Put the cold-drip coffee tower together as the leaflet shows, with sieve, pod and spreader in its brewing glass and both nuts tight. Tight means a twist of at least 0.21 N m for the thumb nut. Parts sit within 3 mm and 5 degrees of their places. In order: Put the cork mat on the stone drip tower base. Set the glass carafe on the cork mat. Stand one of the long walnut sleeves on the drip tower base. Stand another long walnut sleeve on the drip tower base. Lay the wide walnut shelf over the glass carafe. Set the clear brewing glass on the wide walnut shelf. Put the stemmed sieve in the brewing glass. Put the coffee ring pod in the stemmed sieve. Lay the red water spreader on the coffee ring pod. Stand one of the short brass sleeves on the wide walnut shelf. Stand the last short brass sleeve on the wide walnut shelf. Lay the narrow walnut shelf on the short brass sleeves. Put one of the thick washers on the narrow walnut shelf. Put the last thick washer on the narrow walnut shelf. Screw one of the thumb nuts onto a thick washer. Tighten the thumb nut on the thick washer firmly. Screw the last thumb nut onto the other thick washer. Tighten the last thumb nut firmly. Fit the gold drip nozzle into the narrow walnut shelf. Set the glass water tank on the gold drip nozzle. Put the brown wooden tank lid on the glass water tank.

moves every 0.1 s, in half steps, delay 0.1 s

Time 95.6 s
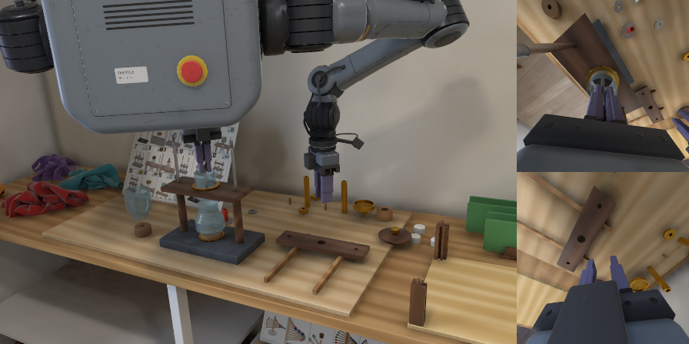C519 R534618538500600499475501597028e594511516 L459595542500600499596500526008e397490557

hold
L500492500
L500474500
L496458500
L485448497
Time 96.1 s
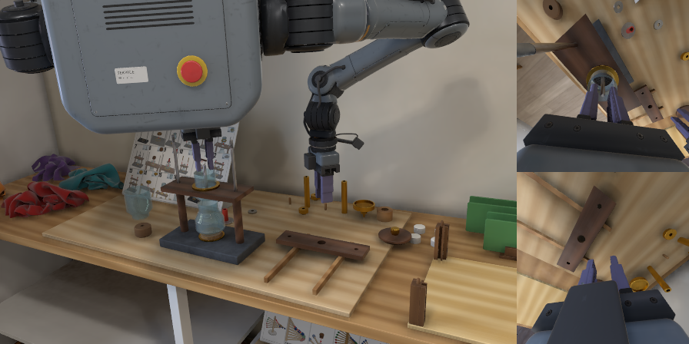C519 R534618538500600499475501597028e594511516 L459594542500600499596500526021e396488557

L471452494
L450476489
L428500484500500500540e431492489
L406518478500500500540e415500484
L394528476500500500540e400512479
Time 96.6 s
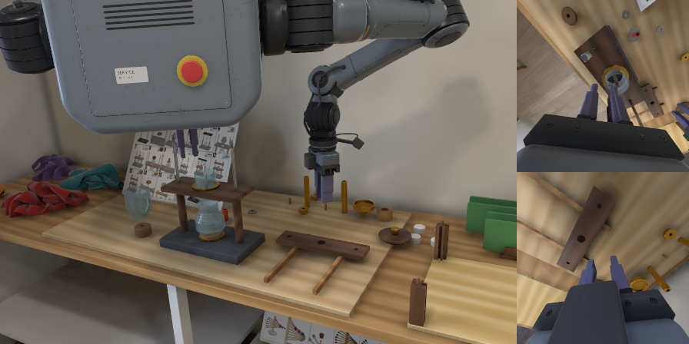C519 R534618538500600499475501597028e594511516 L448585540500600499596500526021e384482554

L389536476500500500540e396524472
L395544482500500500540e398530467
L409554499500500500536
L429564518
L451572540e454566480
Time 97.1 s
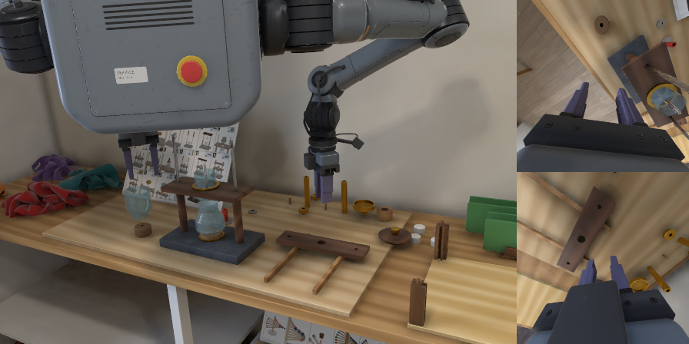C519 R534618538499600499475501597028e594511515 L420596536501600499596499526058e357489546

L468580557e471570489
L475588570501498502500e494562501
L479590576e506558506
L482588577e505568501
L484578565e508556502
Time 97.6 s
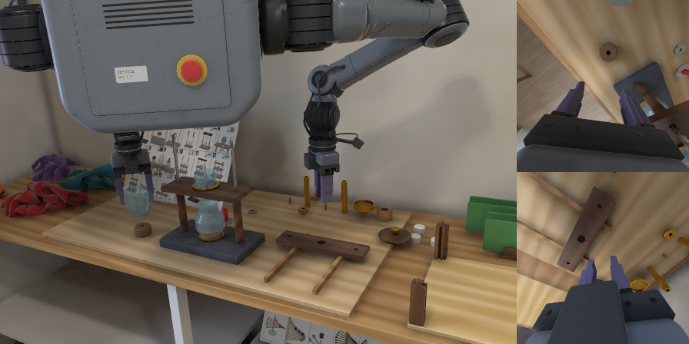C519 R534618538500600499475501597028e594511516 L410618552500600499596501527065e351507544

L488556548
L495534531
L499514514
L500502504502500499500
hold
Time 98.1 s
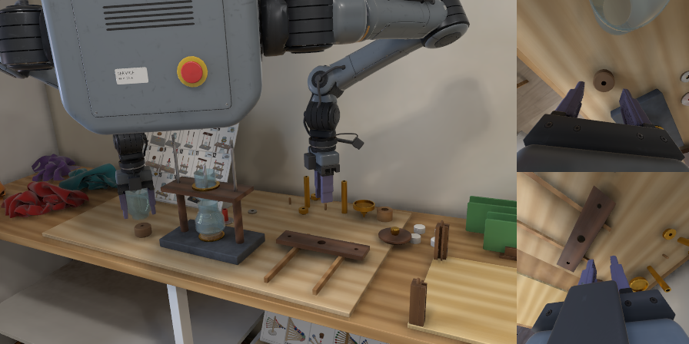C519 R534618538500600499475501597028e594511516 L407632563500600499596501527065e353516545

hold
L502510499
L502522499
L502534499
L501540502
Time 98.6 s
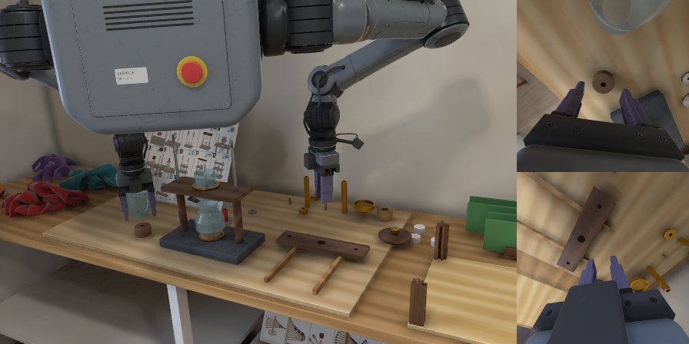C519 R534618538500600499475501597028e594511516 L408634563500600500596500527065e353517545

L501538502
L501526502
L498512501
hold
L500500500
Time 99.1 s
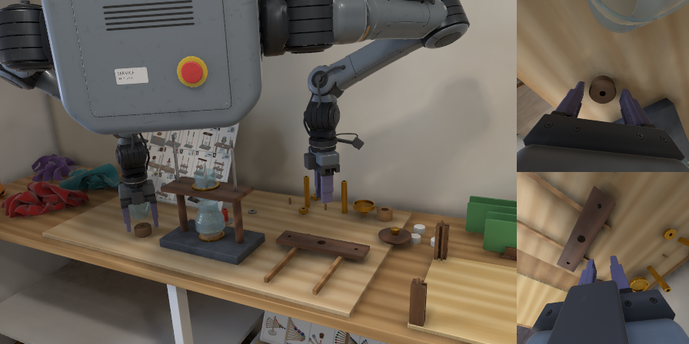C519 R534618538500600499475501597028e594511516 L408642563500600500596500527065e356522546

L500500500500502500460
L500502500500502500460
L500502500500500500460
hold
L500500500500500500460
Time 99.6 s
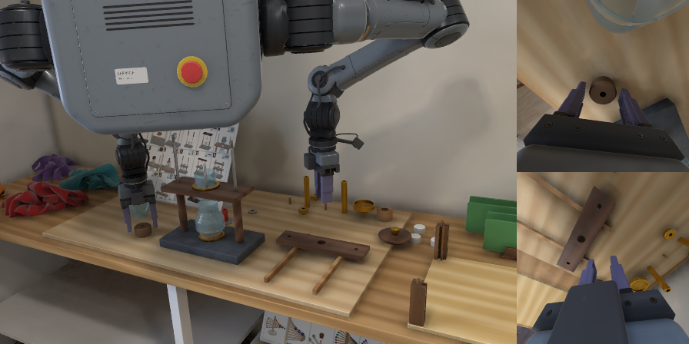C519 R534618538500600499475501597028e594511516 L408643563500600500596500527054e356523546

L500500500500500500490
L500500500500500500490
L500500500500500500490
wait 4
L500482500
L502462499
L505438493
